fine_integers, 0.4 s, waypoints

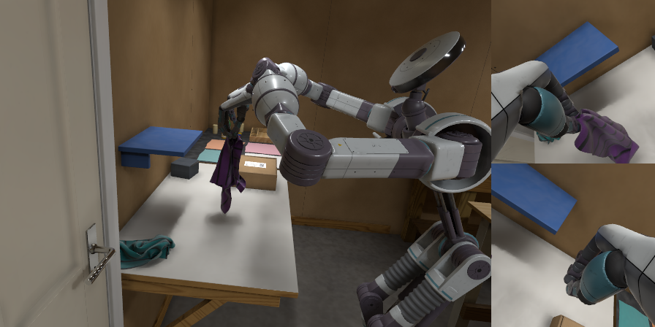R 755 -283 1206, 0 0 -100, 100 0 0, 0, tips 20 51 152, 30 65 155, 6 64 154. L 754 -47 1201, 0 1 -100, -100 0 0, 0, tips 18 -50 154, 25 -67 156, 6 -64 154. Base. Camera 635 1225 1509, 4 -95 -32, -100 -7 7
75536,-28297,120564,-22250,-22169,4,0,2010,5136,15248,3006,6501,15512,573,6356,15395,75350,-4704,120091,-22169,22226,100,0,1776,-4961,15421,2547,-6743,15565,554,-6399,15436,0,0,0

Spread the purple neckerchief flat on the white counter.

75534,-28294,120567,-22250,-22170,5,0,2117,5439,15233,2978,6264,15437,579,6293,15364,75347,-4701,120097,-22173,22223,99,0,2542,-8364,13933,2906,-4398,14607,681,-5413,14994,-3,14,2
